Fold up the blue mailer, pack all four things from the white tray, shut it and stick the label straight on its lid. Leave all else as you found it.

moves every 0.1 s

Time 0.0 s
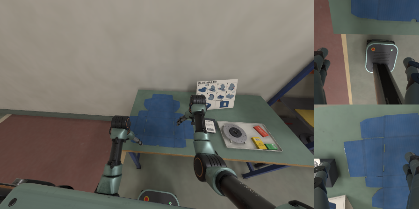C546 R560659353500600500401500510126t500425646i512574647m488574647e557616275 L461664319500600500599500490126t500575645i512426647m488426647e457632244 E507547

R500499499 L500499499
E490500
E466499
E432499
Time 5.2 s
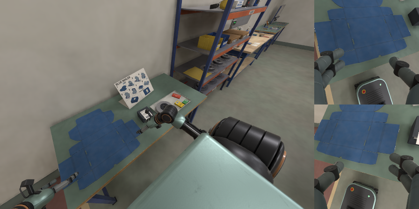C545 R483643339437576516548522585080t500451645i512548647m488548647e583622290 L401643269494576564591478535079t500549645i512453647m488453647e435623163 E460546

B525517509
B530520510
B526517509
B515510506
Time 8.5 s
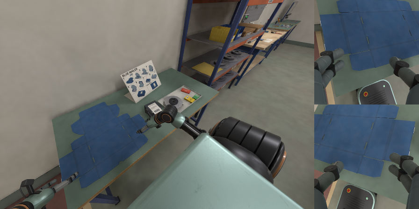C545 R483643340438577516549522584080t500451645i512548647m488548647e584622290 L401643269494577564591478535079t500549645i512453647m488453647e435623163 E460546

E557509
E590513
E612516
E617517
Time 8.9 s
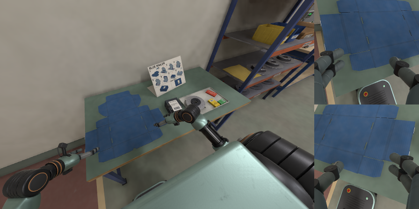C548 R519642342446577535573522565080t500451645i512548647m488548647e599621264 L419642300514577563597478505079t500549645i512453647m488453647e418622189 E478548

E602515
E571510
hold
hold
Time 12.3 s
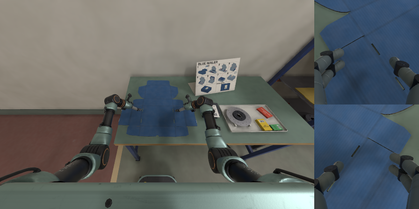C551 R553670376459581542580510559080t500451645i512548647m488548647e574621272 L460669377542581541579490440079t500549645i512453647m488453647e439620273 E500552

R496522502500499500500 L496523501
R499517500 L497517500
R500512499 L499512499
R500509498 L500509497m500498500
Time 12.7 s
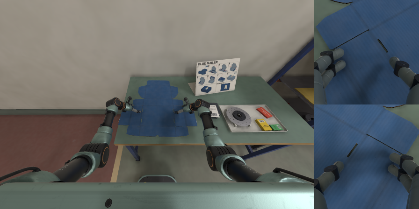C551 R551678378459580543579509560079t500451645i512548647m488546646e573621274 L459678379541580543579491440079t500549645i512453647m488454646e439619275 E500552

Rm500502500 Lm500497500
hold
Rm500503501 Lm500497501
Rm500504501 Lm500496501
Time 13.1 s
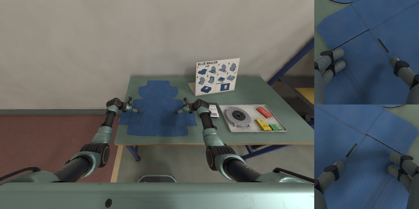C551 R551678379459581543580508560079t500451645i512548647m488545646e572621275 L459678379541580543579492440079t500549645i512453647m488454646e440619276 E500552

R500508497m500505502 L500508497
R500509496 L500509496m500495502
R500509491m500506502 L500509490
R500509483 L500509483497499498500m500494502
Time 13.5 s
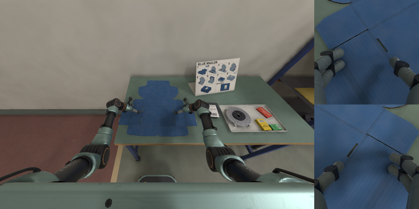C551 R551678377459580544579507560080t500451645i512548647m488548647e572621274 L459678378541580544579493439080t500549645i512453647m488452647e440620275 E500552

R501509473m500505501 L500510472
R502510464m500504500 L499510463
R503510459 L499510456
R503509457496500502500 L500509455m500499500
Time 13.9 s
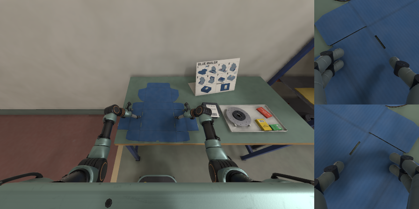C551 R551678365459580544579507561081t500451645i512548647m488549647e574626262 L460678365541580544579493440080t500549645i512453647m488451647e439626262 E500552

R502509457 L500509456m500499500
R502509457m500502500 L500509457496498499500
R502509457 L500509456m500499500
R502509457496500501500 L500509456496499498500
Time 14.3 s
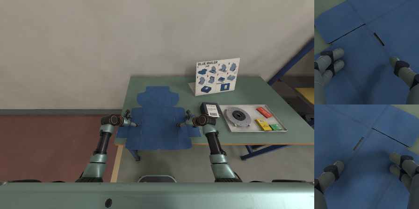C551 R552678348459580544579507561081t500451645i512548647m488550646e577629246 L460678348540580545580493441080t500549645i512453647m488452646e438630244 E500552

R502509461m500501501 L500508460
R501509466496500502500 L500508465
R501509471 L499509470
R502509476m500500501 L499509475
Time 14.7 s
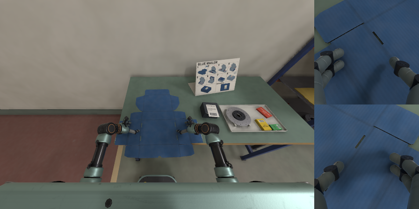C551 R552678337458580544578507562081t500451645i512548647m488550646e579630234 L460678336540580545580493441080t500549645i512453647m488452646e437630232 E500552

R502509483m500499501 L500508483
L500508491m500498501
hold
Rm500499501
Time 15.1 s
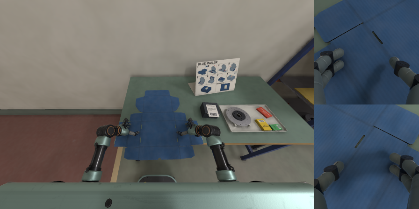C551 R552678335458580544578507562081t500451645i512548647m488549646e580629230 L460678334540580545580493440080t500549645i512453647m488451646e436630228 E500552

R501509492 L499509493
R501509481496502502500 L500509485m500499501
R501509470495503502500 L500509477496501498500
R501509473495503502500m500498501 L499508480m500500502
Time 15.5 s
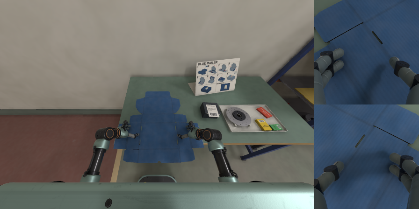C551 R552678328459580544579507561080t500451645i512548647m488549646e581628225 L461678329541580544579493439081t500549645i512453647m488450646e436629225 E500552

L499508489
Lm500501502
R501509497 L500509497m500501501
R501507499 L500507499m500501501
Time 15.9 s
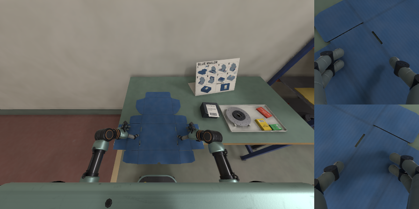C551 R553678328459580544579507560080t500451645i512548647m488548646e581628223 L460678328541580544579493439080t500549645i512453647m488451647e435629223 E500552

R502499511496498501500 L499498512495496496500
R504492522497493501500 L496488528495492493500m500501500
R508491515500484500500 L491485542496487486500
R513495497503477498500m500501500 L486488545496482480500
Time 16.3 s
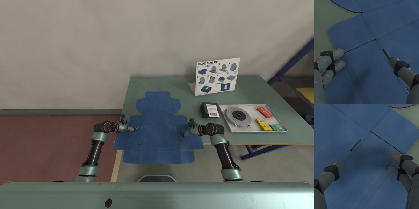C551 R554675332455581537572508569080t500451645i512548647m488547647e585628230 L458674338544578545584482449080t500549645i512453647m488452647e432629232 E500552

R515499484504474497500m500501499 L483491541496480478500
R515499481504473497500 L484490538496481478500
R515499482504472496500 L489492537493485476500
R515501484504472496500 L495494537491488475500
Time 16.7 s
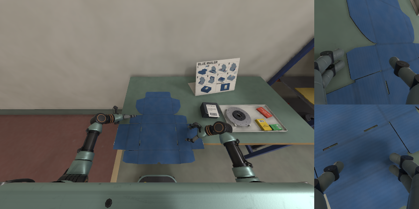C551 R561675325447582522539500592080t500451645i512548647m488548647e596624233 L452670356556564552582449475080t500549645i512453647m488452647e424627247 E500552

R515501485504472496500 L498495537490489474500
R515501485504473497500 L500496536489490475500
R512501487504478497500 L505500531490492478500
R509503489504483497500 L510505526491494482500
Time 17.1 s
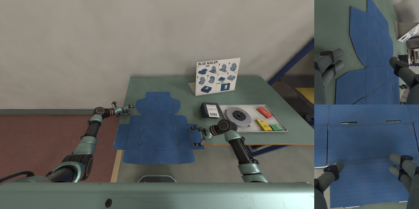C551 R567676318446584506498492600080t500451645i512548647m488548646e602622235 L453669373570548553557418498080t500549645i512453647m488452647e424622264 E500552

R506504490505486498500 L511506523493496485500
R504506492507492499500 L507503515496498491500
R502508495509497499500 L503501504498499497500
R500506496511499500500
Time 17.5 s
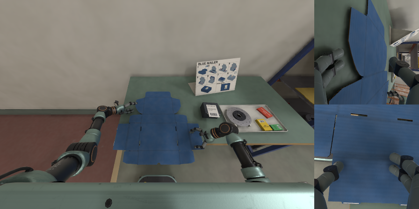C551 R569679316446584509487481597081t500450645i512548647m488548646e604621232 L456671378574542552547412504080t500549645i512453647m488452647e427617275 E500552

R500505496511500500500t500501500
R501504497507501500500
hold
Rt500499501m500498501
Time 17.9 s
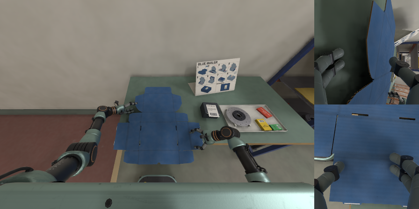C551 R569678316446583516488474596080t500452645i512548647m488549646e606619228 L456671379574542552547412504080t500549645i512453647m488452647e428617276 E500552

hold
R500505500t500499501 L502499500
Rm500498500 L509499501500502500500
L518499502500503500500
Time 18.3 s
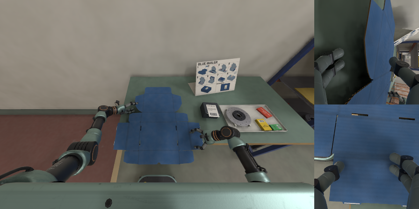C551 R569678316446583516488474596080t500452645i512548647m488549647e606619228 L457671379575542552547412503080t500549645i512453647m488452647e428617276 E500552

L523499504500504500500
R500505501 L523500503500504500500
R496501505495500502500t500499501 L522499503500504500500
R491497510490500504500t500499501m500498500 L520500502500504500500
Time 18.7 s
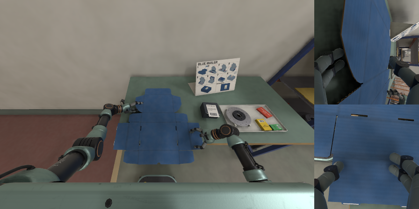C551 R569678316446583513487477597080t500450646i512548647m488548647e605620230 L467671380578542547547412501080t500549645i512453647m488452647e433615281 E500552

R485493515490500506500m500499500 L513499502
R483492515493500506500m500501500
R482492514495500507500t500501499m500501500 Lm500499499
R481492513495500507500
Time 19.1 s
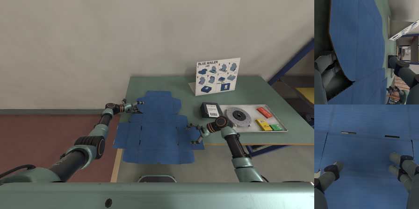C551 R561675322437578501489489599080t500450646i512548647m488547647e598624241 L470671380578542546547412500080t500549645i512452647m488453647e435614281 E500552

R476494512495500506500
R468496509497500504500 Li500501499
R457498504499500502500
R448499500 L500499499
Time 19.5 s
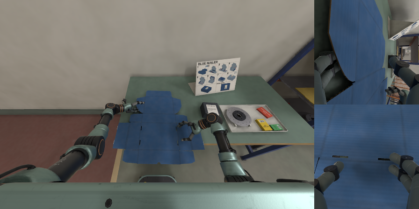C551 R544674325433574498489493599080t500451645i512548647m488548647e586627247 L470671380578542546547412500080t500549645i512452646m488452646e434614281 E500552

R445499499500500500500
R446500498 Li500501500
R451503499
R459508499 Lm500499501
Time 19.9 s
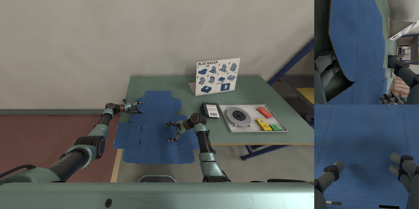C551 R523675325433574498489493599080t500451645i512548647m488548647e565630246 L470671380579542546547412500080t500549645i512452646m488453646e435614281 E500552

R474513499 Li500501501
R489515499
R497514499
R500513499 Li500503500m500498500
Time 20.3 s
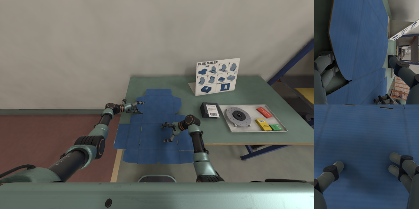C551 R517680326433574499489492599080t500450645i512548647m488547646e559630247 L470671381578542546547412500081t500549645i512450647m488452647e435614282 E500552

R500513498
Li500504500
Rt500502501m500502501 Lm500501499
Li500504500
Rm500503502 L501499500501501500500i500504500
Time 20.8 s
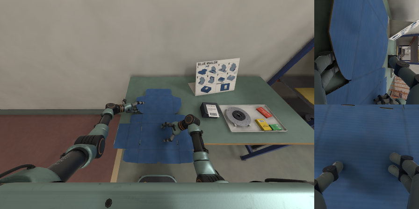C551 R517680327432574498489492599081t500449645i512548647m488547646e559630249 L470671381579542546547412500081t500549645i512451647m488452647e435614283 E500552

L501494496509505499500i500504500
Rt500503502 L502488491517510497500
Rm500504502 L500480484522513496500i500505500
Rt500504502 L498475480523513495500
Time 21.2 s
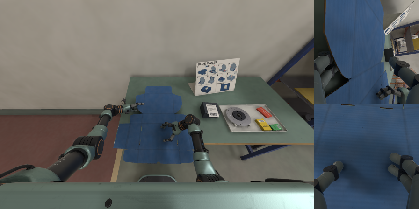C551 R518679327432574498489492599081t500449646i512548647m488546646e559630249 L471666377585530543543413475082t500549645i512450646m488451646e433615281 E500552

Rt500504501 L497471477521513495500
Rm500505502 L496470477517512495500i500506500
Rt500505500m500506501 L496470477512512497500i500507500m500503500
L496469477509513500500
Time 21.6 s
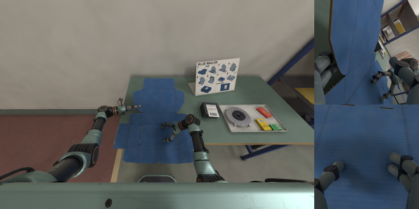C551 R518679327432574499489492599080t500450646i512548647m488547647e559630249 L469653367593515533531422447082t500549645i512452646m488449646e428618274 E500552

L498472475506510503500m500505501
L500477471503507505500m500506501
Rm500506501 L502483466502504506500i500501501m500507501
L503487464503503507500i500497500m500509500
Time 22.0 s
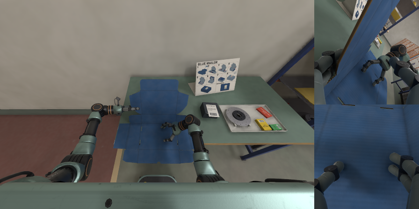C551 R518679326432574499489492599080t500451646i512548647m488547647e559630249 L469643354595521523531428438080t500549645i512457647m488448647e423622262 E500552

L503493463505505507500i500496500m500509500
L502498470506505505500i500496500m500509500
L500502502500501499500m500508500
Rm500506501 L498504536494496493500m500507500
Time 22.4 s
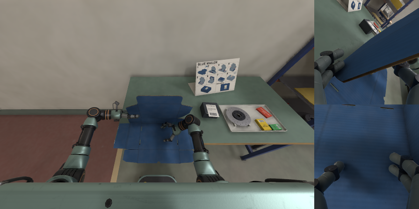C551 R518679327433574499489492599079t500452645i512548647m488548647e559630249 L470642345594525521533433433079t500549645i512453647m488454646e421624254 E500552

L498511548493495490500
L498518545495496491500
L500525540495493493500m500502501
Rm500506500 L503533537492487497500m500500501
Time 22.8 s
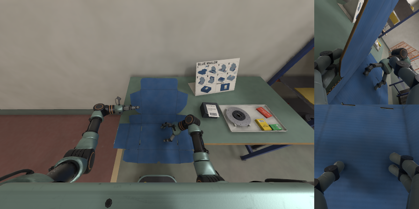C551 R518679326432574499490492599080t500451646i512548647m488548647e559630248 L469648362595515526528424441078t500549645i512452647m488456647e426619272 E500552

L503540533487484501500
L499540530483485505500m500499500
L491534523482487506500m500498500
L481526513485489504500m500497499
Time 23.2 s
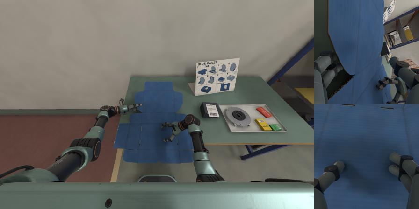C551 R517679326432574498489492599080t500451646i512548647m488548646e559630249 L468664375587526541541415466079t500549645i512452647m488455647e430615281 E500552

L473518501489491500500m500497499
L469510490493492496500
Rt500503500 L473503480493493493500
R500513498 L484497474491494491500
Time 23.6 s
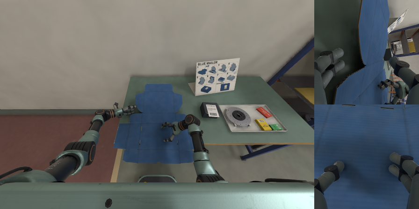C551 R517679326432574498489492599080t500451646i512548647m488548646e559630249 L457669372584528547540411481080t500549645i512452647m488453646e425617275 E500552

L498490475488497494500
L509483481487501501500
L517477486487503506500
Rm500505501 L525476489487504508500
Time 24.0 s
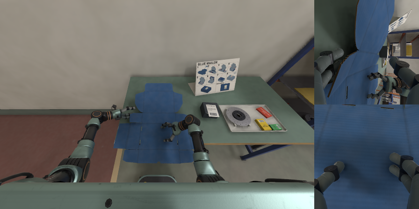C551 R518680326432574498489492599080t500451645i512548647m488548646e559630249 L458663362583533544538407498081t500549645i512452647m488451646e423623261 E500552

L530480491488504507500
Rt500502501 L533484493489505505500
L535490495491506502500m500502501
L537496497494507500500
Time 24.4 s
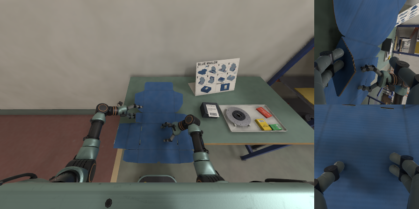C551 R518680326432574498489492599080t500451645i512548647m488548646e559630249 L472655358582548531547412512081t500549645i512452647m488451646e430625261 E500552

L537503498496507498500
L535510500498507497500
L534516502500506496500m500502500
Rm500505502 L529522505501506496500m500501500
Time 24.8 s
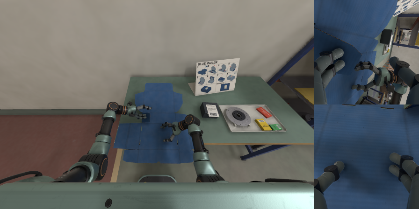C551 R517679326432574498489492599080t500451645i512548647m488548646e559630249 L487659357587545521544411510080t500549645i512452647m488452647e440624266 E500552

L523524506501506496500m500500499
L514516504501504498500m500499500
Rt500502501
Rm500506501
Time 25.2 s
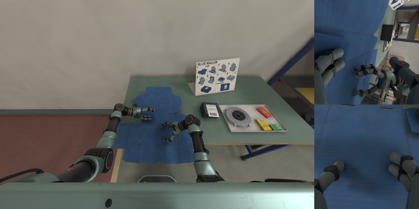C551 R517679326432574499490492599080t500451645i512548647m488548647e559630248 L494665358589542516542409506080t500549645i512452647m488452647e444622272 E500552

hold
Rt500502501m500506500 Li500500499
hold
L499502502
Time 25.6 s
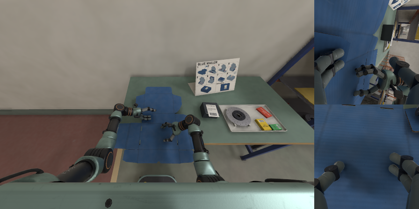C551 R517679326432574499490492599080t500451646i512548647m488548647e559630249 L494665358589542516542409506080t500549645i512453646m488452647e444622272 E500552

L499502503i500498500
hold
Rt500501501
Li500498500
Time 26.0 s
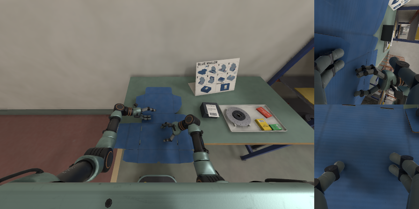C551 R517679326432574498489492599080t500451646i512548647m488548647e559630249 L494665359589542516542409506080t500549645i512453646m488452647e444622272 E500552

Rm500506500 Lt500499500i500500501
Rt500501500 L492492499499498501500t500495500i500505500m500504499
L480479497498495503500m500504500
L469475497499493504500i500505500m500505500
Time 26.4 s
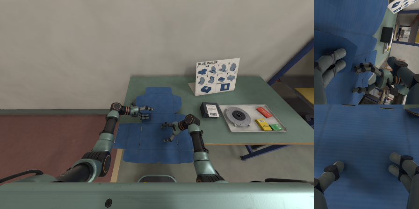C551 R517679326432574498489492599080t500451646i512548647m488547646e559630249 L490661358588545519544410509074t500546645i512456646m488454646e441623269 E500552

L462479498500493504500t500498500m500505500
L460490502501493503500t500497500
L459501506503494502500t500495500i500504500m500504500
L464512512506496501500t500499500i500501500m500501500
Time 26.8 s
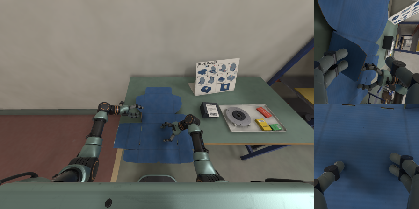C551 R518679327432574498489492599080t500451645i512548647m488548646e559630249 L471657359582548530548413511065t500541645i512460647m488459647e430624263 E500552

L474524520509498500500
L483529526511499500500t500501500i500499500
L490530528514500500500
L499525526515501500500
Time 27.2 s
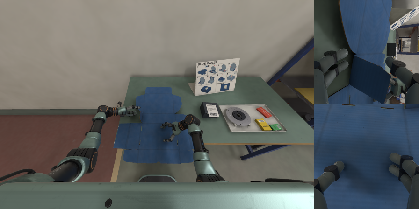C551 R518679326432574498489492599080t500451645i512548647m488548646e559630249 L464668369582542538547412495066t500542645i512460647m488459647e428620271 E500552

Rm500506501 L511517525516504500500
L518505519517507501500
L515496509519510502500
L509489498519513503500
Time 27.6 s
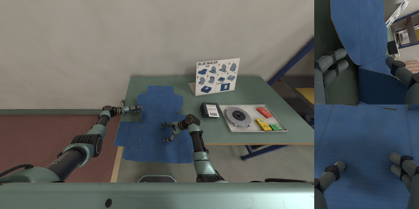C551 R518679327432574499490493599080t500453645i512548647m488552646e559630248 L469669374586533538546418467067t500542645i512457646m488459647e432613283 E500552

Rt500499501m500502501 L503483490520515504500
Rm500500501 L500481484520516504500
Rt500497501m500499501 L499482482520516504500i500504500
Rt500498501m500501501 L499484482521516503500i500505500
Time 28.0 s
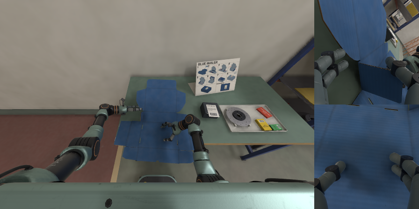C551 R518679327433574498490493599080t500453646i512548647m488553646e559630249 L469662368591529528540435435068t500542645i512455646m488459647e430614281 E500552

Rt500502500i500497500m500497501 L499486482522515502500i500506501
Rt500506500i500494500m500494501 L499487482522515502500i500507501
Rt500509500i500492500m500491501 L499489481522515502500i500508501
Rt500507500i500495500 L500491482523515503500
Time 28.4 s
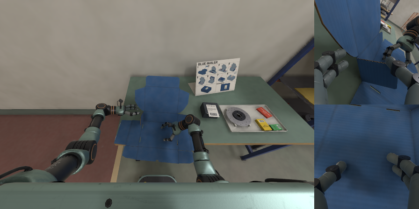C551 R518680327433574499490493599076t500455645i512542647m488554646e559630249 L467657360595526518527462412067t500542645i512457647m488459647e427616277 E500552

Rt500504501i500499500 L500495484523514502500i500508500
Rt500501501i500503500 L500497485523514502500
Rt500499501i500504500m500491501 L500498485523514502500i500507500
Rt500498501i500504500m500492501 L501499485523513502500
